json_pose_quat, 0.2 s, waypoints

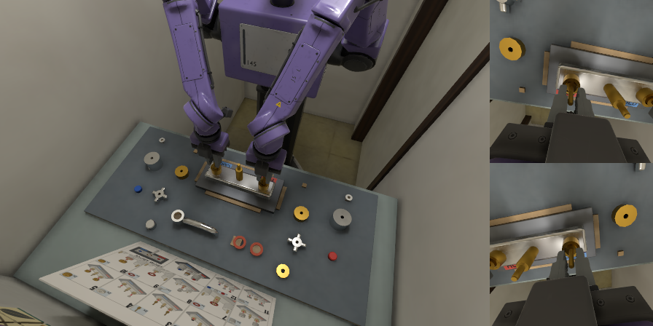R 445 -58 118, 0 0 -100, 2 -100 0, 17. L 442 103 119, 0 0 -100, 3 -100 0, 17. Base. Camera 798 199 744, -50 -22 -83, -38 92 -2
{"right": {"position": [0.445, -0.058, 0.118], "rotation": [0.000, 1.000, 0.011, 0.001], "gripper": 0.017}, "left": {"position": [0.442, 0.103, 0.119], "rotation": [0.002, -1.000, -0.014, 0.001], "gripper": 0.017}, "base": [0.000, 0.000, 0.000]}

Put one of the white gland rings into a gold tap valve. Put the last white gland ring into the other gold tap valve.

{"right": {"position": [0.445, -0.057, 0.120], "rotation": [0.000, 1.000, 0.011, 0.000], "gripper": 0.022}, "left": {"position": [0.442, 0.103, 0.120], "gripper": 0.022}}
